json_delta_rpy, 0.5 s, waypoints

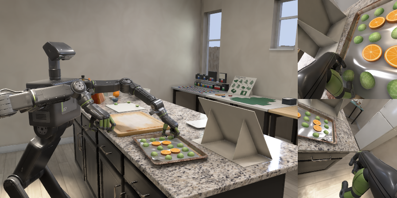R 426 -278 176, 0 -1 -100, 100 0 0, 30, tips 16 16 107, 16 78 108, 6 44 74, -10 40 66, -21 39 60. L 660 206 9, 0 -1 -100, -96 27 -1, 25, tips 16 -18 107, 16 -73 108, 7 -44 67, -10 -41 60, -21 -40 54. Base. Camera 895 -1301 534, -24 95 -18, 97 24 0

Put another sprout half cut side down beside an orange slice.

{"right": {"position": {"x": 0.1, "y": 0.1, "z": -0.1}, "thumb": {"thumb_x": -0.1, "thumb_y": -0.2, "thumb_z": -0.1}, "index": {"index_x": -0.8, "index_y": -0.1, "index_z": 0.0}, "middle": {"middle_x": 0.0, "middle_y": 0.0, "middle_z": 0.1}, "ring": {"ring_x": -0.1, "ring_y": 0.0, "ring_z": 0.1}, "little": {"little_x": -0.5, "little_y": -0.1, "little_z": -0.4}}, "left": {"position": {"x": 0.7, "y": -0.4, "z": 17.7}, "grip": 0.28, "thumb": {"thumb_x": -0.6, "thumb_y": 1.0, "thumb_z": 0.0}, "index": {"index_x": -0.2, "index_y": -2.3, "index_z": 0.0}, "middle": {"middle_x": 0.0, "middle_y": 0.1, "middle_z": 7.7}, "ring": {"ring_x": 0.1, "ring_y": 0.1, "ring_z": 5.5}, "little": {"little_x": 0.8, "little_y": 1.4, "little_z": 4.3}}}
